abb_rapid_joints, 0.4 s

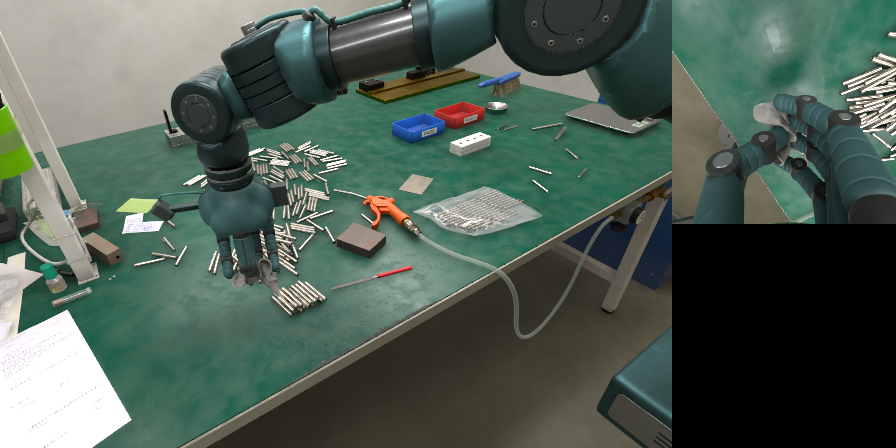R joints -46 53 59 0 68 65, 533 525 121, 0 0 -100, 94 -34 0, 0, tips 0 -5 141, 35 -1 142, 12 13 148, -12 13 148, -35 -4 143. Camera 54 648 513, 72 -41 -56, -53 -85 -5
MoveAbsJ [-45.6,53.2,58.8,-0.3,68.1,65.4], vmax, fine, tool0;
g_MoveTo 0.0;
Set_thumb [0.0,-4.8,140.7];
Set_index [34.5,-0.8,142.4];
Set_middle [11.5,12.6,148.0];
Set_ring [-11.5,13.3,148.0];
Set_little [-34.5,-4.2,142.7];

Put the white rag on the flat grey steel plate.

MoveAbsJ [-35.5,47.0,70.4,-0.4,62.7,77.2], vmax, fine, tool0;
Set_thumb [0.0,8.9,133.4];
Set_index [34.5,-0.7,142.4];
Set_middle [11.5,-2.2,142.0];
Set_ring [-11.5,-1.7,142.0];
Set_little [-34.5,-3.9,141.9];
